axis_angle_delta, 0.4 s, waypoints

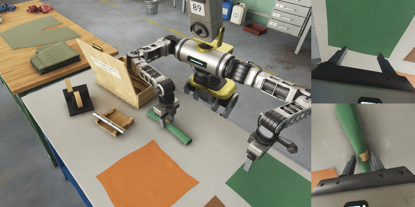R 423 69 25, -7 2 -100, -99 11 7, 45. L 390 464 64, 0 0 -100, 99 -11 0, 90. Base. Camera 1009 524 780, -56 -51 -66, -67 74 0

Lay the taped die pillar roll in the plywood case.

right position: -0.1 0.0 -0.6
left position: 0.0 0.0 0.0
base: 0.0 0.0 0.0
